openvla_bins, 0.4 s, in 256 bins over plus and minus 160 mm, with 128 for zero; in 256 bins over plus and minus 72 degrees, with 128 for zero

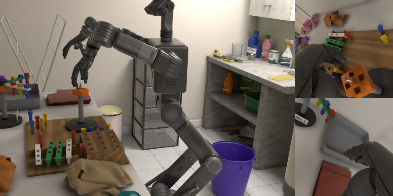R -438 -250 2090, -4 95 30, -99 0 -12, 96, tips 15 -12 123, 21 106 124, 4 106 125, -13 107 122, -28 104 102. L -345 -79 1792, -4 95 30, 44 -26 86, 71, tips 15 -4 125, 24 -90 126, 6 -90 126, -10 -40 66, -22 -39 59. Base. Camera 1542, 4 -95 -30

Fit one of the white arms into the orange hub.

128 128 128 128 128 128 255 128 128 128 128 128 128 128 128 128 128 128 128 128 128 128 142 136 70 138 162 148 117 128 117 128 128 140 128 128 142 128 128 128 128 128 128 128 128 128 128
